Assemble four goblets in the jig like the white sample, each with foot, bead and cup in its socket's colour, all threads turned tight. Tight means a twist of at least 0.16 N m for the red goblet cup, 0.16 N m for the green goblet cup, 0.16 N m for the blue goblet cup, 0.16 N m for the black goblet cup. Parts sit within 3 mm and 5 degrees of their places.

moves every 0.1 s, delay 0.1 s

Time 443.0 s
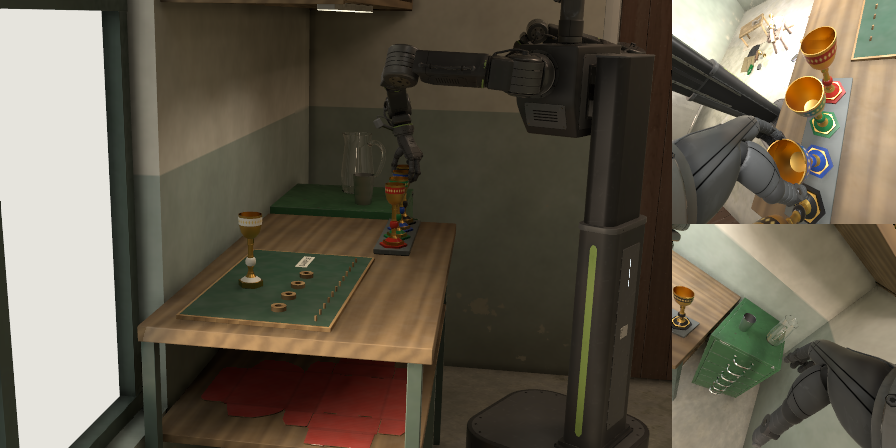C513 R638554967500600500410500544081t513490603i518589604m503590605r489590602l476588586e731531946 L551614884477594525435466568053t513493604i520427605m505427605r492465548l481465544e546532826

L501499500500425500500t500504500i500496500m500496500
L501499501500421500500t500506500i500495500m500496500r500500502l501501502e496496484
L501499501501419499500t500504500i500498500
L500499501501419500500i500499500r500501505l501502504e497487483
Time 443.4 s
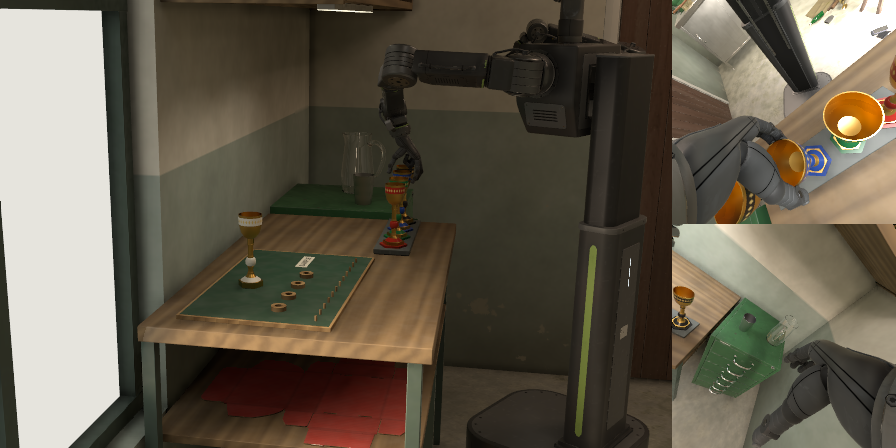C513 R638554967500600500410500543081t513490603i518589604m503590605r489590602l476588586e731531946 L551614884465594499406465500063t513498605i520422605m505423605r492465549l482466545e544532822

L499499501501419500500e497490482
L499499501501419500500r500500503l500500502e497493481
L499499501501419499500r500500502l500500501e497499481
L499499500502419499500l500500501e497503483
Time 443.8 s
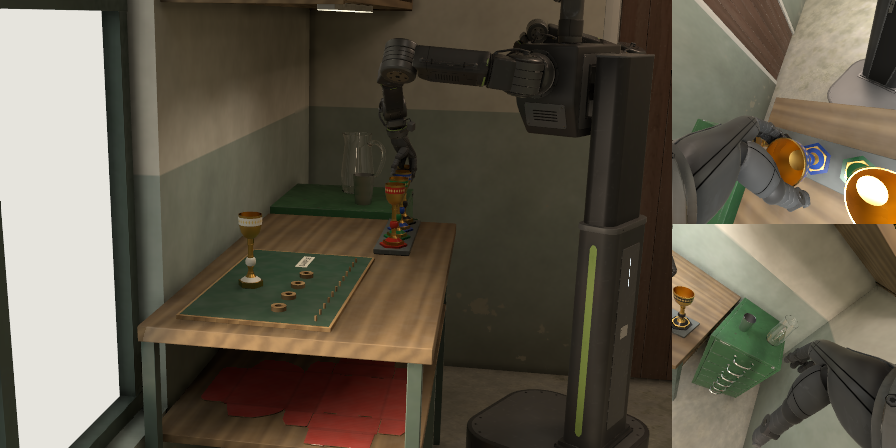C513 R638554967500600500410500543081t513490603i518589604m503590605r489590602l476588586e731531946 L551614884478593472442464427065t513499604i520422605m505422605r492465554l482467548e543528817

L499499500502419500500l500500501e498504487
L499499500502419500500r500501501l500500501
L499499499501419500500
L498499499501419500500
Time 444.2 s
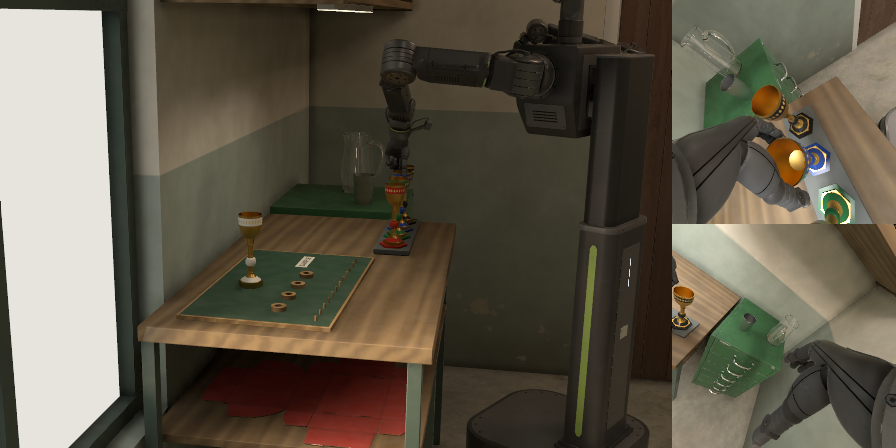C513 R638554967500600500410500543081t513490603i518589604m503590605r489590602l476588586e730531946 L552614884507594466519465408065t513499604i520422605m505422605r492466555l482467550e543529812

L498499499501418500500t500499500i500501500m501501500
L499499498501418501500t500495500i500505500m501505500e502503516
L499499498500419501500m500505500
L499499497500437501500t500495500i500505500m500505500
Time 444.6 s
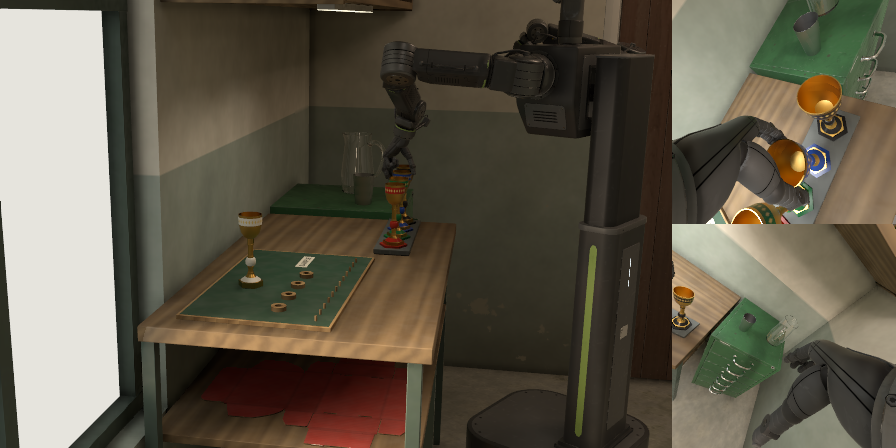C513 R638554967500600500410500543081t513490603i518589604m503590605r489590602l476588586e730531946 L552614884531594484583465457059t513496604i520425605m506425605r492466555l482467550e543530814

L500500498500461501500t500498500i500501500m500501500
Lt500489500i500505500m500506500r500500499l501500499
Lt501478498i499510500m500510499r500500497l501500498
Lt502473496i499513499m500513498
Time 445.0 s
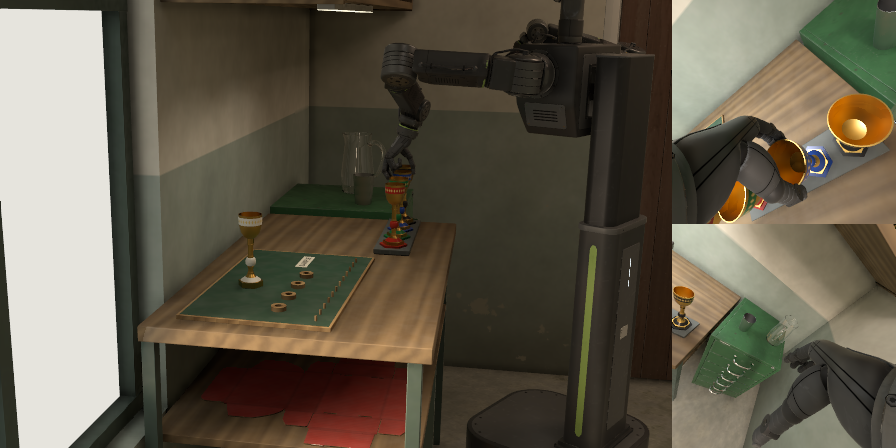C513 R638554967500600500410500544081t513490603i518589604m503590605r489590602l476588586e731531946 L552614885534594499594466497051t512492605i520428605m505428605r492466555l482467549e543531817

Lt502478497i499511499m500511498r500500497l500500498
L500500498500507500500t501483497i499510499m500510498l500500498
L501500499500529499500t501487499i499508500m500508499r500500498
L501500500500552499500t500490499i499506500m500507499r500500498l501499498e498496488
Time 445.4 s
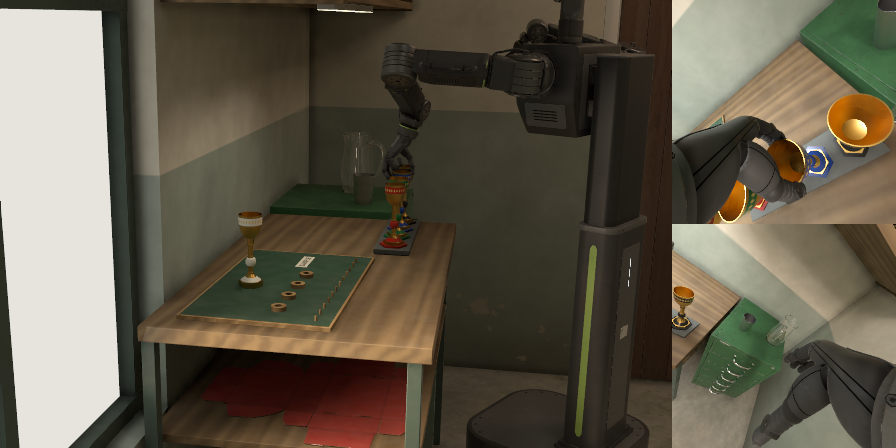C513 R638554967500600500410500544081t513490603i518589604m503590605r489590602l476588586e731531946 L552614884534594498594466495049t513491605i520429605m505429605r492467552l482467546e543531817

L502500500500569499500t499492500i500505500m500505500r500500498
L502500500500577500500t499493500r500500498l500500498e499493489
L502500500500580500500r500499498l500500498
L502500499500581500500t499490499m500506499
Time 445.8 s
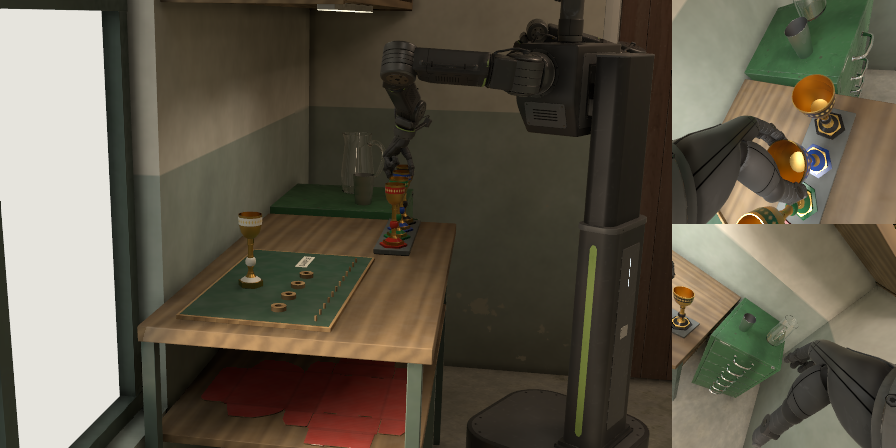C513 R638554967500600500410500544081t513490603i518589604m503590605r489590602l476588586e731531946 L552614884527594478574465442051t513492605i520429605m505428605r492467550l483466545e543530814

L502500499501580500500t499487499i499507500m500507499l500499499
L502500498501580499500t499486499m500508499r499499499
L502500498501580499500t499487499m500507499e500511504
Re500498500 L502500498500580499500t499488499i499506500
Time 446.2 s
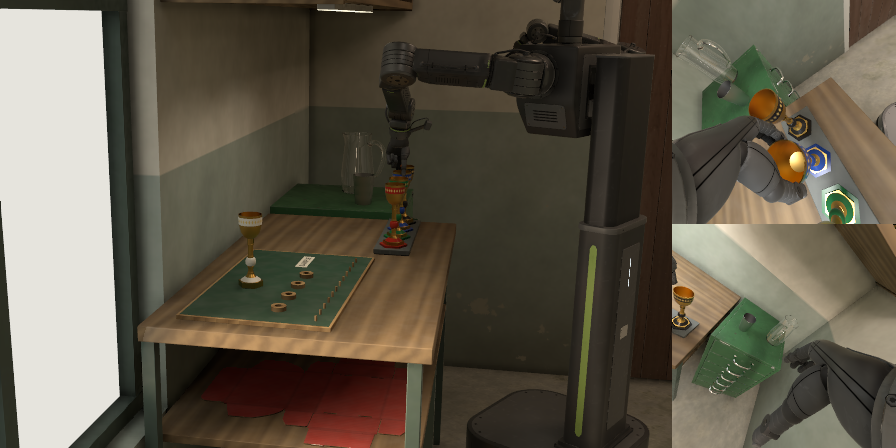C513 R638554967500600500410500544081t513490603i518589604m503590605r489590602l476588586e731531946 L552614884497594465492465407050t513491605i520429606m505429605r492465548l482465543e542530811

L502500498500581499500t499489499r500499499
L502500497500581499500
L502500497500581499500
L501500496500580500500e503512520
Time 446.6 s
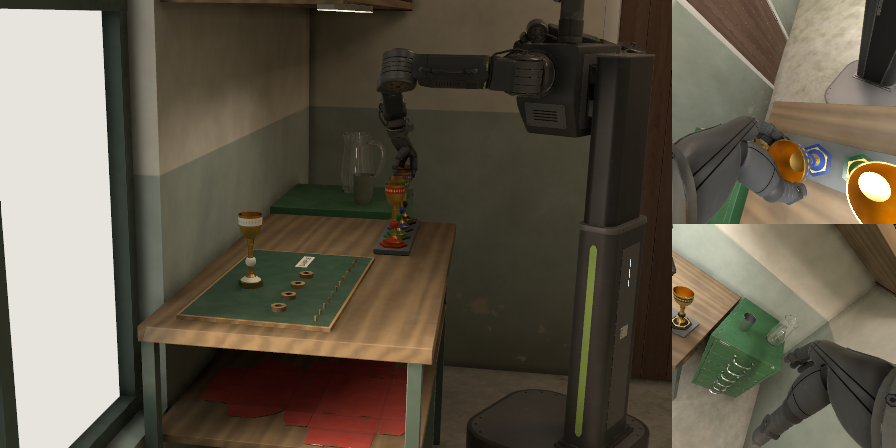C513 R638554967500600500410500544081t513490603i518589604m503590605r489590602l476588586e731531946 L551614884472594481423466446050t513492605i520429606m505429605r491464547l482465543e543534814

Re499498500 L501500496500581500500e505507523
L500500497500581500500e505494526
L499500497499581500500e508484530
L499500498499573501500t499493500i500504500m500504500e508479527
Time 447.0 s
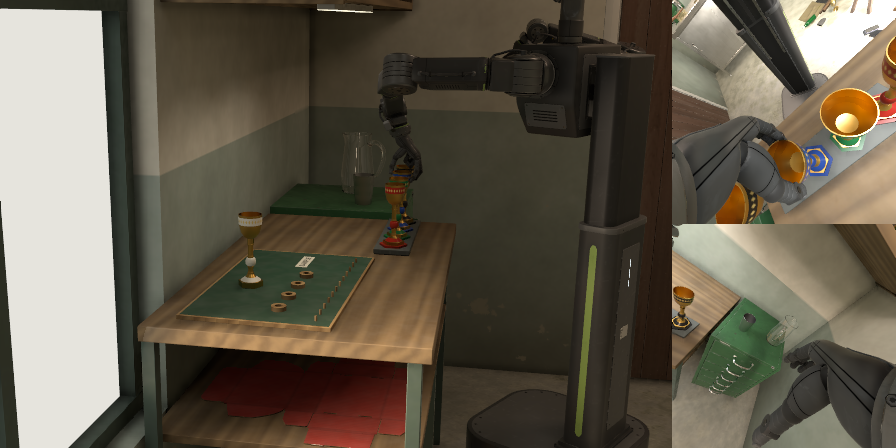C513 R638554967500600500410500543081t513490603i518589604m503590605r489590602l476588586e730531946 L551614884467594510410466525050t513492605i520429606m505429605r492464547l482465543e544537820

L499499498499553501500t500498500i500501500m500501500
L500499499499523501500t500501500i500499500m500499500
L500500499500484500500t500501500i500498500m500498500e501495502
L501500500500452500500t499502500i500498500m500498500
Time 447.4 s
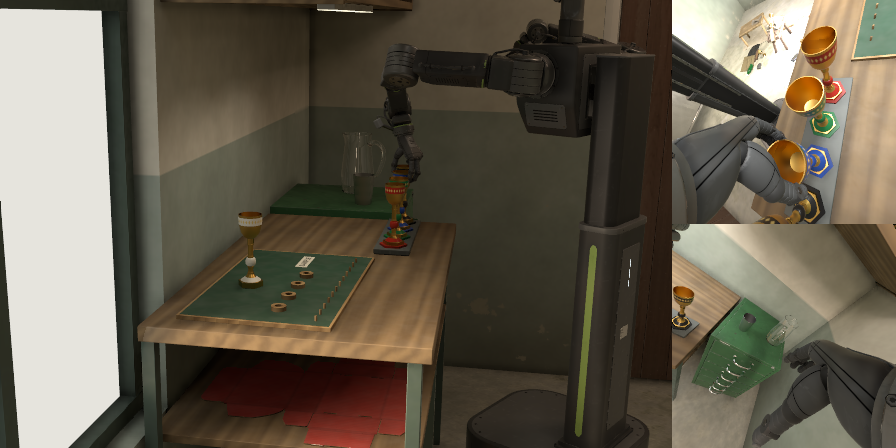C513 R638554967500600500410500543081t513490603i518589604m503590605r489590602l476588586e731531946 L551614885477594525435466568053t513493605i520428606m505427605r492464547l482465543e546532826

L501500500500431500500t499502500i500497500m500497500
L501499501500422500500t500505500i500495500m500496500r500500501l500500501e496496486
L501499501500420500500r500503503l501502502
L500499501500419500500i500498500m500498500r500501505l500501504
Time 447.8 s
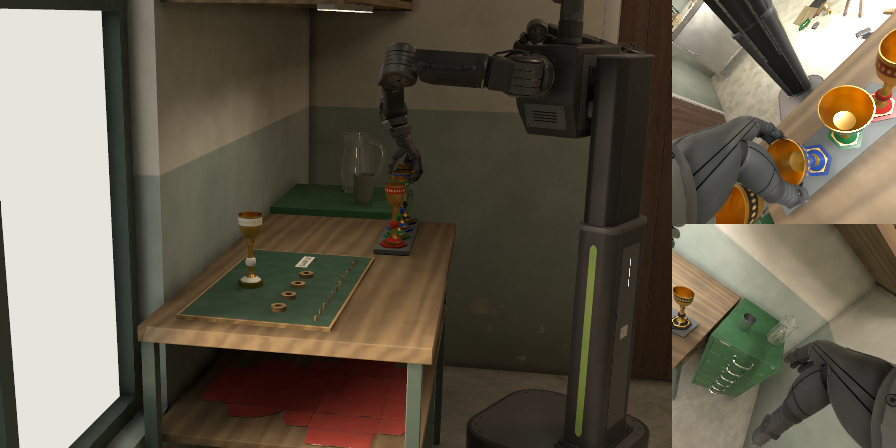C513 R638554967500600500410500543081t513490603i518589604m503590605r489590602l476588586e730531946 L551615884466594503407465510061t513497605i520423606m505424605r492465548l482465543e545531823

L500499500501419500500r500501503l500501503e496493481
L499499500501419500500r500500502e496496479
L499499500501419500500r500500502l500500501e496500479
L499499500502419499500l500500501e496504479
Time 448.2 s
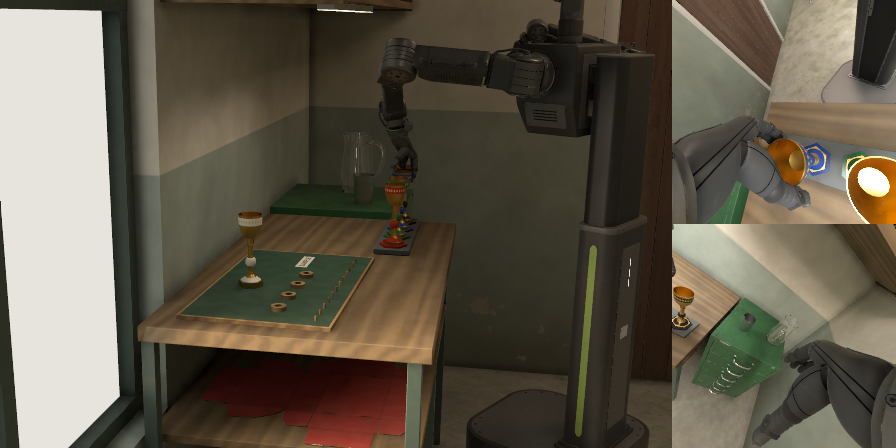C513 R638554967500600500410500544081t513490603i518589604m503590605r489590602l476588586e731531946 L551614884475593475434464434064t513499605i520422606m505423605r492466552l482467547e544528818

L499499500502419499500r500500502l500500501
L499499500502419500500r500500502l500500501
L499500499501419500500l501500501
L499499499501419500500r500500502l501500501
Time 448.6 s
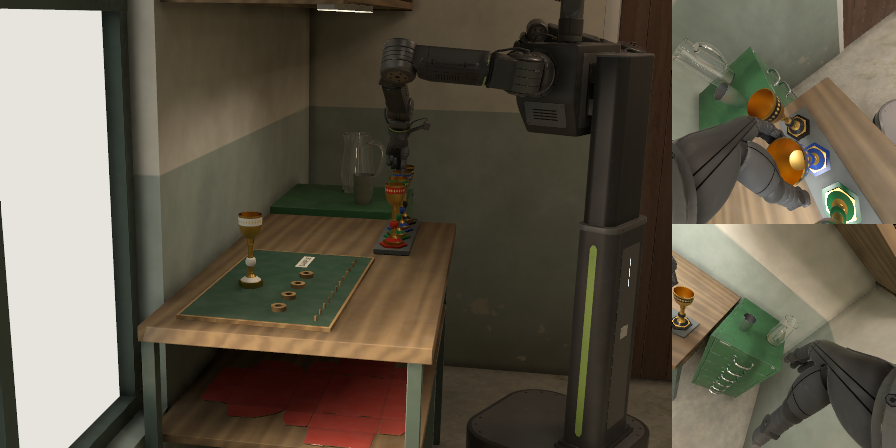C513 R638554967500600500410500544081t513490603i518589604m503590605r489590602l476588586e731530946 L552615884503594465509465407064t513499605i520422606m505423605r492466554l482467548e543528813

L498499499501419500500r500500501l500500501
L498499499501419501500t500498500i500503500m500504500l500500502
L498499498501419501500t500496500i500504500m500505500l500500501e502507515
L499500497500426501500i500504500m500505500
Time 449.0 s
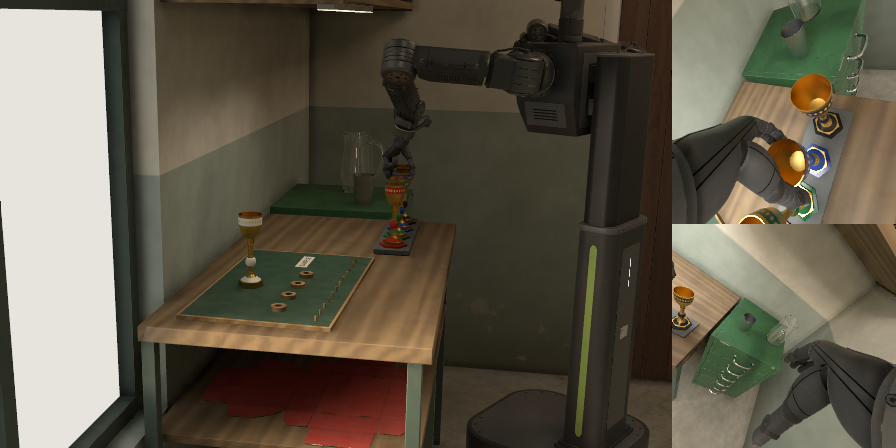C513 R638554967500600500410500544081t513490603i518589604m503590605r489590602l476588586e731530946 L552614884529594481578465448061t513498605i520424606m505425605r492466555l482467550e543529814

L500499498500448501500t500496500i500504500m500504500
Lt500497500i500504500
Lt500497500
L500500498500497500500t500492500i500503500m500505500
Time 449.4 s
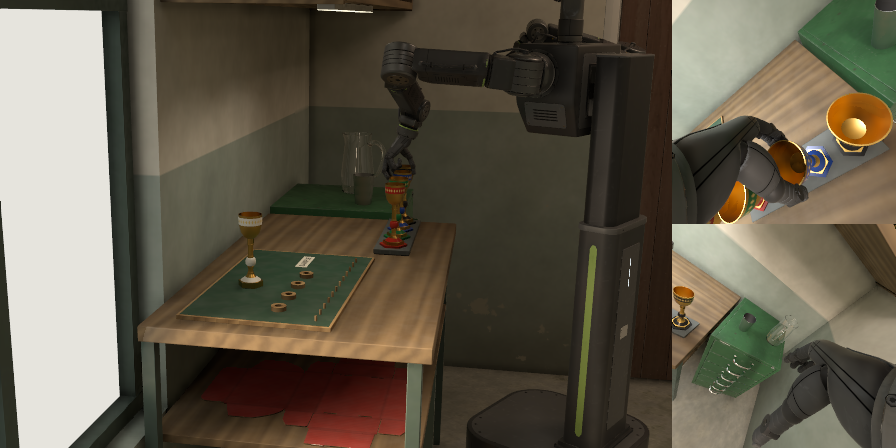C513 R638554967500600500410500543081t513490603i518589604m503590605r489590602l476588586e731531946 L552614884534594499594466495054t513494605i520428606m505428605r492466555l482467550e543530817

Lt501479498i499509500m500511498r500500498l500500498
Lt502473495i499513499m500514497l501500498
L501500499500517500500t501478496i499511499m500513497r500500497l501500498e500495498
L501500500500541500500t501481497l501500498
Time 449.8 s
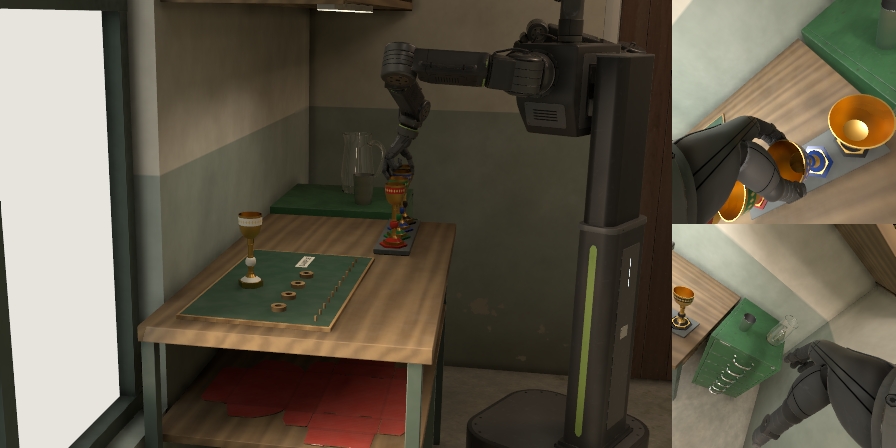C513 R638554967500600500410500543081t513490603i518589604m503590605r489590602l476588586e731531946 L552614884534594499594466498048t513490605i520430606m505429605r492466554l482467548e543530818

L502500500500563499500t499488498i499508499m500510498r500500498
L502499500500575499500t499492499i499505499m500507499r500500498l500500498e498494485
L502499500500579500500t498494500i499503500m500505500r500500498l500500498
L502499499500580500500t498496500i500502500m500504500r500500498
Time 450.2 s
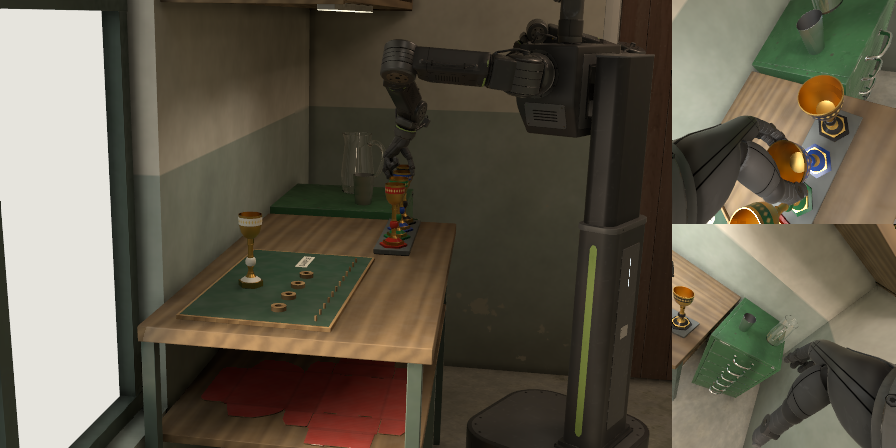C513 R638554967500600500410500543081t513490603i518589604m503590605r489590602l476588586e731531946 L552615884527594478574465442050t514492604i520430605m505430605r492466551l482467546e543529815

L502499499500581500500t498497500i500502500r500499498l500499499
L502499499501581499500r500499499l500499500
L502500499501581499500t498494500i500503500e499512499
L502500498501580499500t498493499i500504500m501506499r500499500
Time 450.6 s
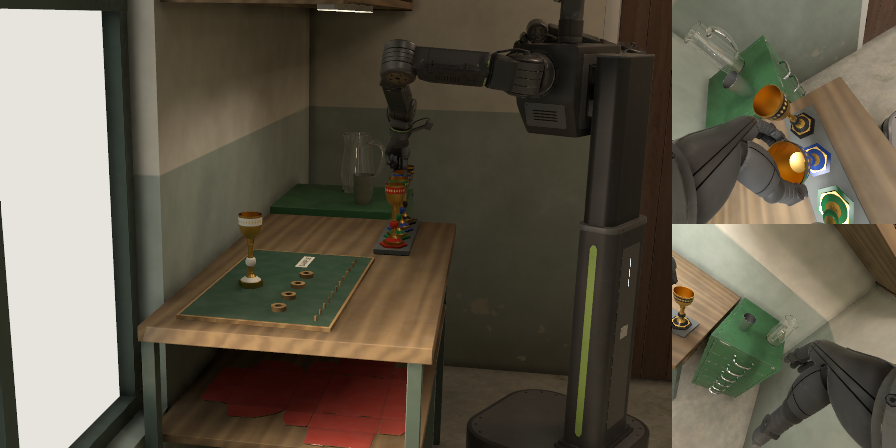C513 R638554967500600500410500544081t513490603i518589604m503590605r489590602l476588586e731531946 L552614884500594465502465406051t514493605i520429605m505429605r492466549l482466545e543529812

L502499498501580499500t498492499
L502500497500581499500r499499499l500500499e501517513
L502499497500581499500t499494500i499503500m500505500
L502500497500581500500t499496500i499502500m500504500e503509521
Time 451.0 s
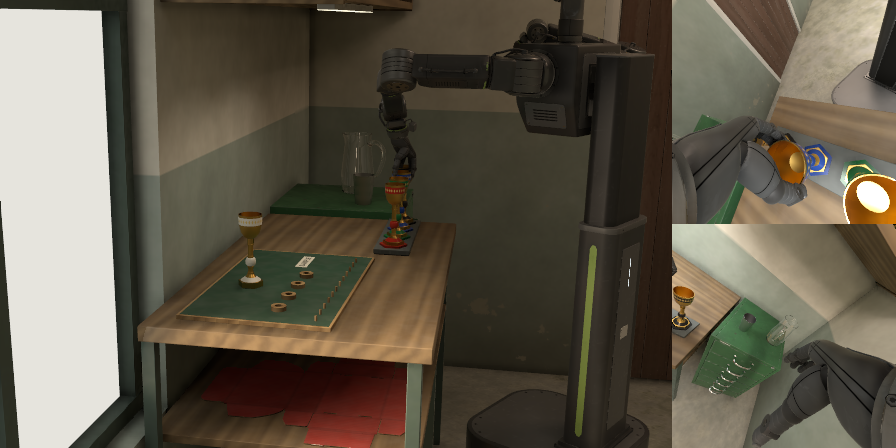C513 R638554967500600500410500544081t513490603i518589604m503590605r489590602l476588586e731531946 L551615884476594475437465431050t513492604i520430605m505429605r492465549l482466545e543534813

L501499497500581500500t499497500r500500501l500500501
L501500497500581500500r500501502e505499525
L500499497499581500500t499495500e507490527
L499499497499580500500t499495500i500502500r500500501e508482529
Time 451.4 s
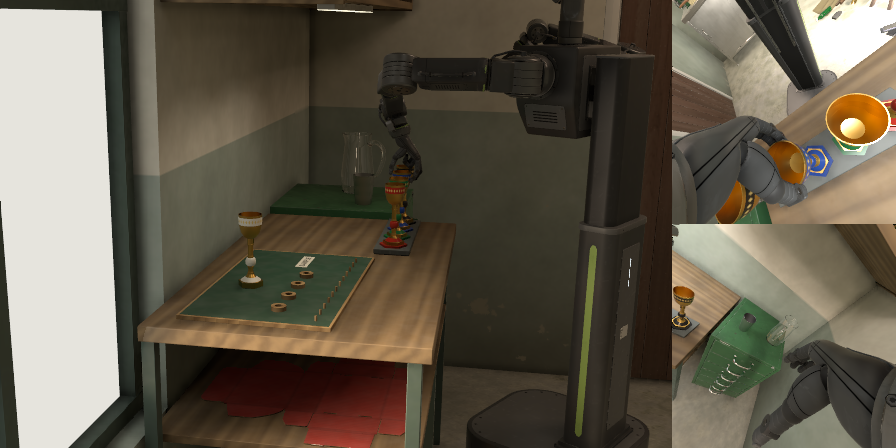C513 R638554967500600500410500543081t513490603i518589604m503590605r489590602l476588586e730531946 L551615884466594506407466515051t513493604i520429605m505429605r491465550l482466545e544537819

L499499497499564501500t500498500i500501500m500502500
L499499498500541501500t500501500i500499500m500499500r500500499
L500499499500503501500r500500499
L500499500500466500500t499502500i500498500m500498500e499500496
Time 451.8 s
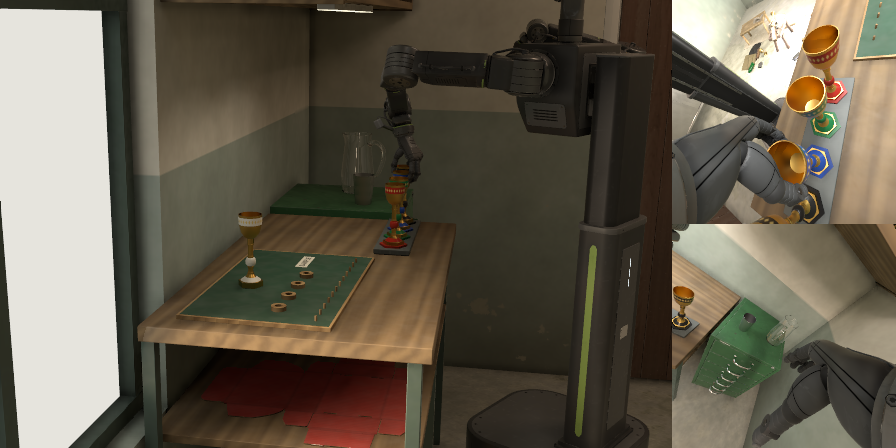C513 R638554967500600500410500544081t513490603i518589604m503590605r489590602l476588586e731531946 L552615884476594525434466567052t514493604i520429605m505429605r491465550l482466545e545532826

L501500500500439500500t499502500i500498500m500498500
L501500500500425500500t500504500i500496500m500496500e496498486
L501499501500421500500t500505500i500495500m500495500r500500502l500500501
L500499501500419500500l500500502e497489485
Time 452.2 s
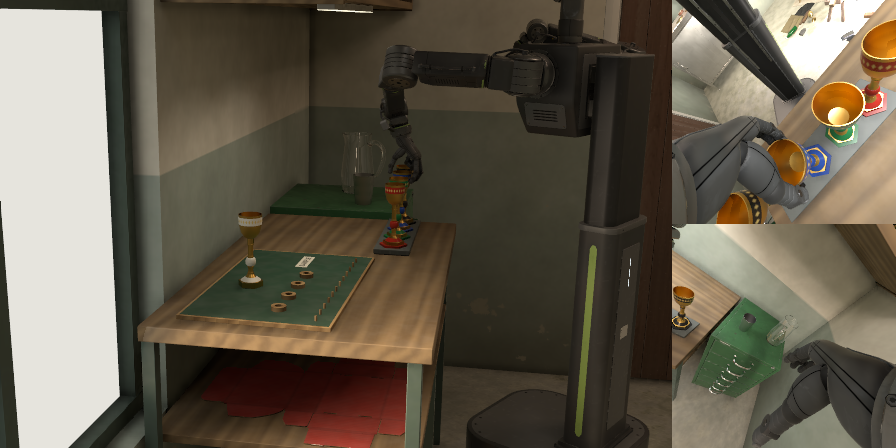C513 R638554967500600500410500543081t513490603i518589604m503590605r489590602l476588586e731531946 L551615884466594507408465520059t513497605i520425605m505425605r491465550l482466545e545533823

L500499501501419500500l500500502
L499500501501419500500r500500502e497491482
L499499501501419499500l500500501e496497480
L499499500501419499500r500500502l500500501e496503479
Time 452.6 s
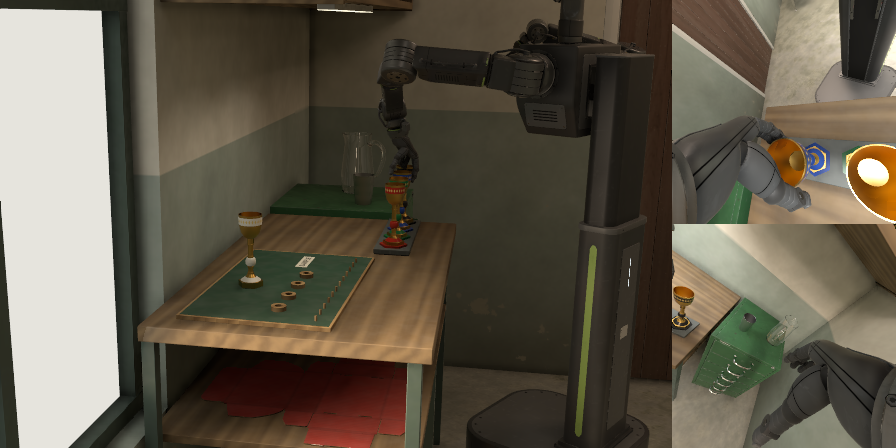C513 R638554967500600500410500544081t513490603i518589604m503590605r489590602l476588586e731531946 L551615884470593481421464450065t513500604i520422605m505422605r491465552l481466547e544529818

L499499500501419499500r500500502
L499500499501419500500l501500501e498503486
L499499500502420500500
L499499499502419500500r500501501
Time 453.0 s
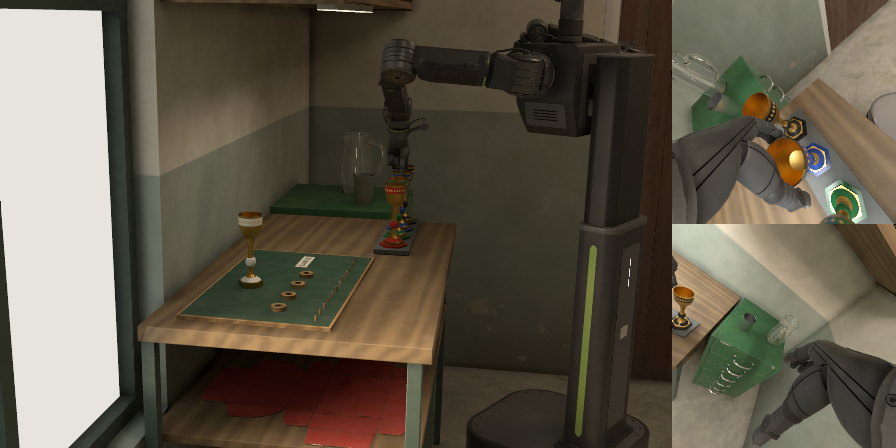C513 R638554967500600500410500543081t513490603i518589604m503590605r489590602l476588586e731531946 L552615884500593464499464407065t513500604i520422605m505422605r491465554l482466549e543529813

L498499499501419501500t500499500l500501501
L498499498501419501500i500501500m500501500e501504510
L498499498501419501500t500495500i500505500m500505500
L499500498501419501500t500495500i500505500e503505519
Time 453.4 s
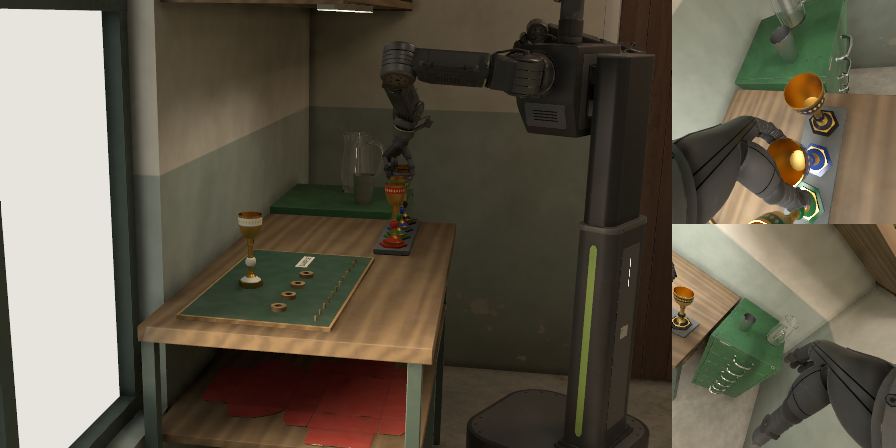C513 R638554967500600500410500543081t513490603i518589604m503590605r489590602l476588586e731531946 L552614884527594477572465440064t513499604i520423605m505422605r491466555l482467550e543530812

L500500498500436501500t499495500i500505500m500505500
L500500498500460500500t499498500i500501500m500501500
Lt500490500i499505500m500505499r500500499l501500500
Lt501480498i499510499m500509498r500500497l501500498
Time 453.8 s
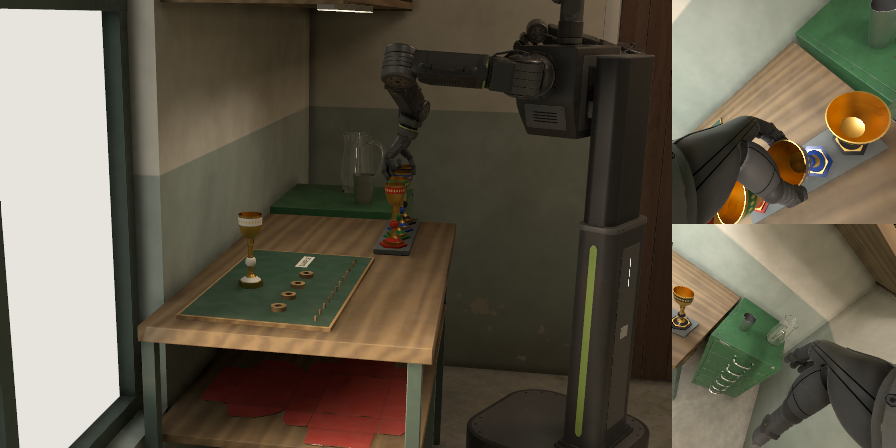C513 R638554967500600500410500543081t513490603i518589604m503590605r489590602l476588586e730531946 L552614885534594499594466496054t512494604i520427605m505427605r491466555l482467550e543531817

Lt502477497i499512499m500511498
Lt501482498i499510500m500510499l501500498
L501500499500507500500t501487499i499509500m500508500r500500498l501500498
L501500500500529500500t501491499i499507500m500507500r500500498
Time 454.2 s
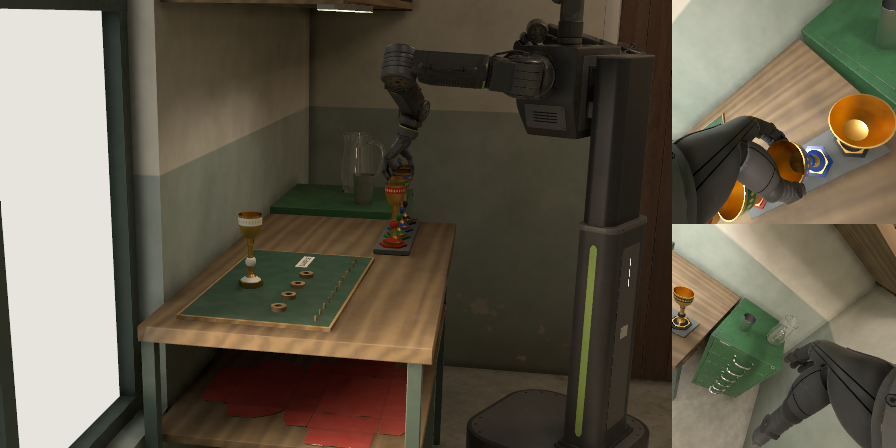C513 R638554967500600500410500543081t513490603i518589604m503590605r489590602l476588586e730531946 L552615884534594500594466498049t512490605i520429605m505428605r492466553l483467547e543532817

L501500500500553500500t500493500i499506500m500505500r500500498l500500498e498498488
L502500500500570500500t499495500i500505500r500500498l500500498
L502500499500577500500t498495500m500504500e499495488
L503500499500580500500t498493499m500504499r500499499l500499499
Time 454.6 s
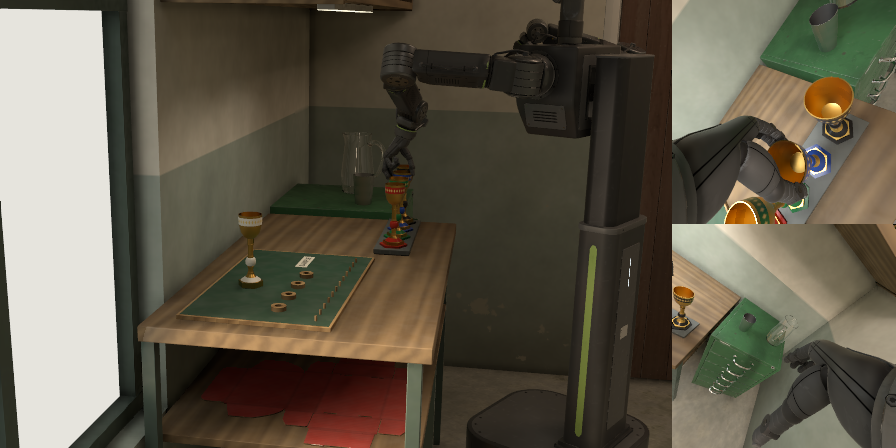C513 R638554967500600500410500543081t513490603i518589604m503590605r489590602l476588586e730531946 L552615884529594482580466450051t514492605i520429605m505429605r492467550l482467545e543531814

L502500499500580500500t498490499i499506500m500505499r500499499
L502499499500580499500r500499499l500499499
L502499499501580499500t499492500i499505500r500499499e499507498
L502499498501581499500t499493500m501504500
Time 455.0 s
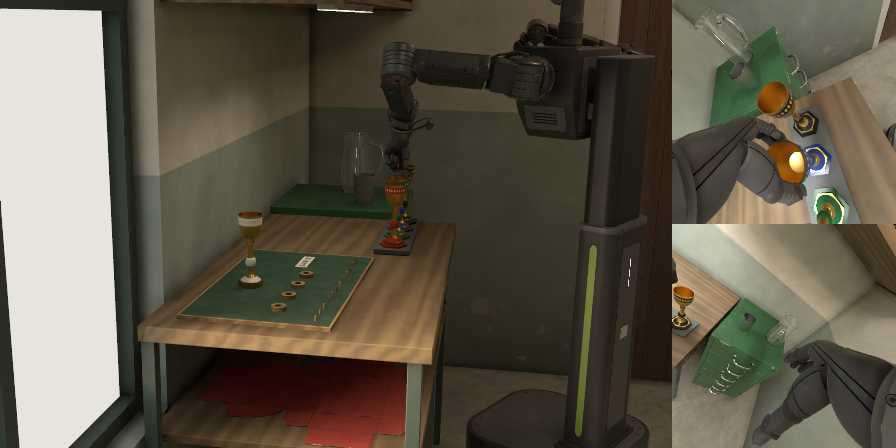C513 R638554967500600500410500543081t513490603i518589604m503590605r489590602l476588586e730532946 L552615884504594465513465407050t513492604i520429605m505429605r492466549l482466544e543530811

L502500498501581499500r500499499
L502500497500581499500
L502500497500580499500t499491499m500505499e501514516
L501500497500581499500t499490499i499506499m500506499
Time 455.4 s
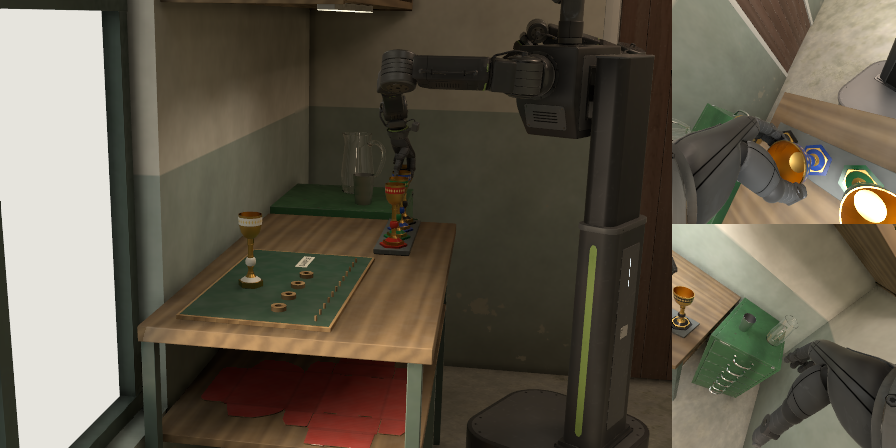C513 R638554967500600500410500544081t513490603i518589604m503590605r489590602l476588586e730531946 L552615884479594472444465425051t513492605i520429606m505429605r492465548l482466544e542535812

L501500497500581500500
L500499497500581500500t499492500m501505500r499499499e504502524
Re499499501 L500499497500580500500t499493500i500505500m501504500e506490528
L499499497500580500500t499495500i500504500r500500501e508480530
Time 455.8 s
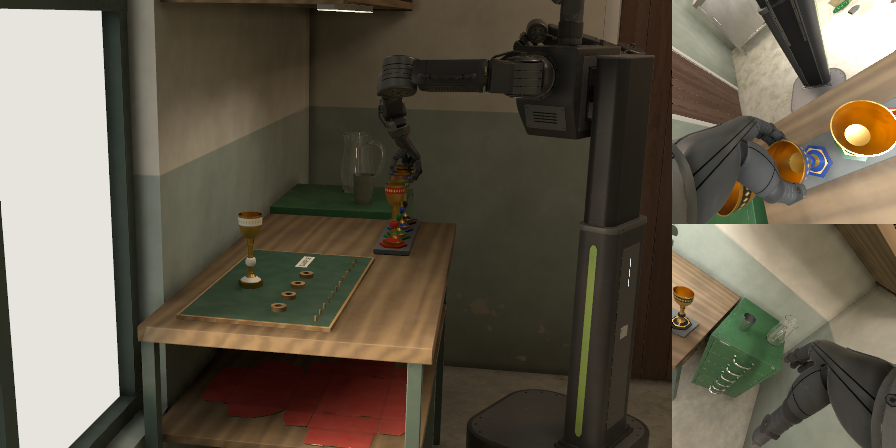C513 R638554967500600500410500543081t513490603i518589604m503590605r489590602l476588586e730531946 L551615884466594502406466505050t512492605i520430605m505429605r491464548l482466543e543538818

Re499498500 L499499498500574500500t499496500i500502500m500502500r500500501e508476528
L499499498500553500500t500499500i499501500m500501500r501500500
L500499499499524501500t500501500i499499500m500499500r500500499
L500500499499484501500t500501500i500499500m500499500e501496502
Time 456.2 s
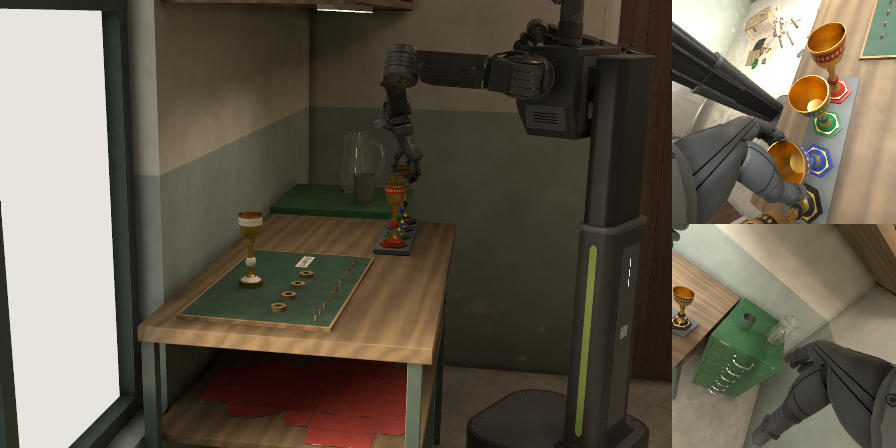C513 R638554967500600500410500543081t513490603i518589604m503590605r489590602l476588586e730532946 L551615884477594525434466567052t513493605i520429605m505428605r492464548l482466543e545532826

L501500500500452501500t499502500i500498500m500498500
L501499500500431500500t500502500i500497500m500497500e497497490
L501499500500422500500t500505500i500494500m500494500r500500501l500500501
L500499500500420500500i500495500r500500503l500500503
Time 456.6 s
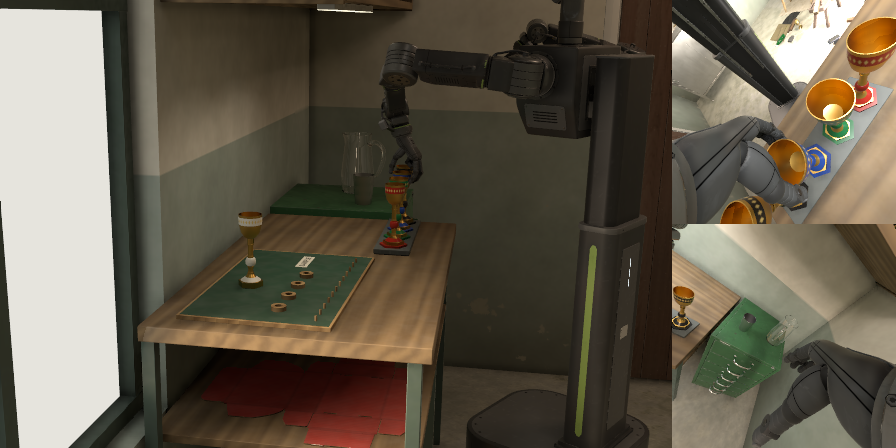C513 R638554967500600500410500543081t513490603i518589604m503590605r489590602l476588586e730531946 L551615884468594514415465539056t513495605i520427605m505426605r492464548l482466543e545531825

L500499501501419500500m500498500r500501503l500501503
L499499501501419500500r500503504l501502503e495499478
L500499501501419499500r500502503l501501503e495502476
L499499500501419499500r500501503l500500503e496502478
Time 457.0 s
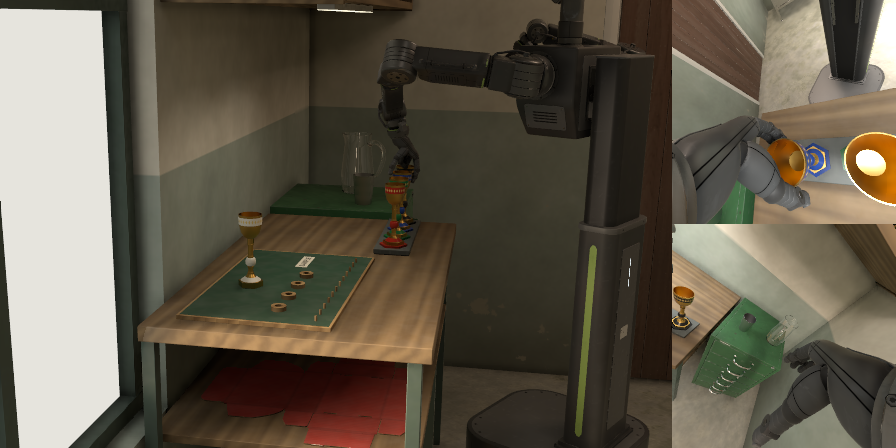C513 R638554967500600500410500543081t513490603i518589604m503590605r489590602l476588586e730531946 L551615884470593481421464450065t513499605i520422605m505422605r492466552l482467547e544529819

L499500500502419500500e497501482
L499500500502419500500r500500502e498501486
L499499500502419500500e498503488
L499499500502419500500
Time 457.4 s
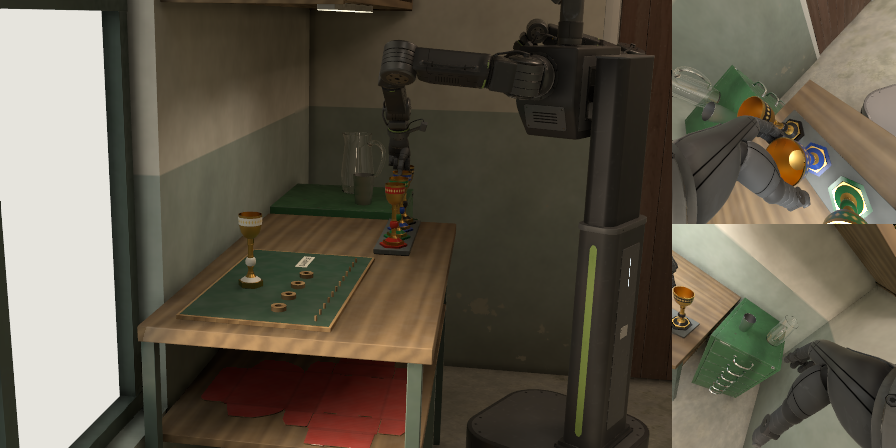C513 R638554967500600500410500543081t513490603i518589604m503590605r489590602l476588586e730532946 L552615884495594465488465407065t513499605i520422605m505422605r492467555l482467550e543529813

L498499499501419500500
L498499499501419500500e501502509
L498499498501419500500t500497500i500505500m500504500
L499499498501419501500t500496500i500506500m500505500
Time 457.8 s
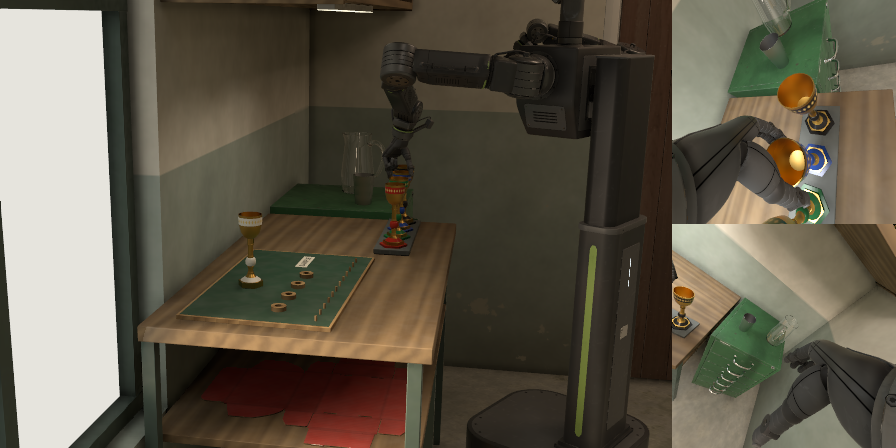C513 R638554967500600500410500544081t513490603i518589604m503590605r489590602l476588586e730531946 L552615884524594475564465432064t513499605i520422605m505422605r492467555l482467550e543531812

L499499497500426501500t500496500i500506500m500505500e503505519
L500499497500448501500t500496500i500504500m500505500
Lt500496500i500501500
L501500498499489500500t500499500i500502500m500501500
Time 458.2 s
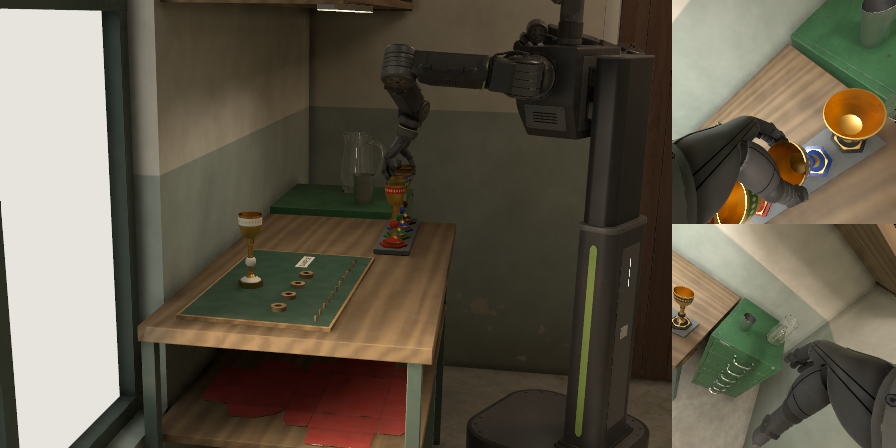C513 R638554967500600500410500543081t513490603i518589604m503590605r489590602l476588586e730532946 L552615884534594498594466493054t513494605i520428605m505428605r492467555l482467550e543532816

Lt501489500i499507500m500505499r500499499l501500499
Lt502479498i499512500m500510498r500500497l501500498
L500500498500500500500t502479497i499511499m500511498
L501500499500517500500i499512499m499511498r500500498l500500498
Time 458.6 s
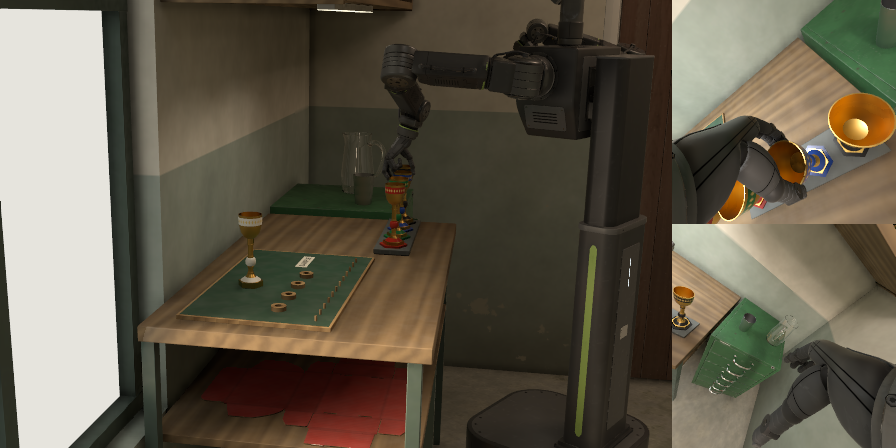C513 R638554967500600500410500543081t513490603i518589604m503590605r489590602l476588586e730532946 L552615884534594499594466498050t513492605i520429605m506429605r492467553l482467548e543532817

L501500500500541500500t501485498i499510499m499509499r500500498l500500498
L502500500500563500500t500489499i499509499m500507499r500500498e498496487
L502500500500575499500t499493500i499506500m501505500r500500498l500500498
L502500499500579499500t498496500i499505500m501504500r500500498
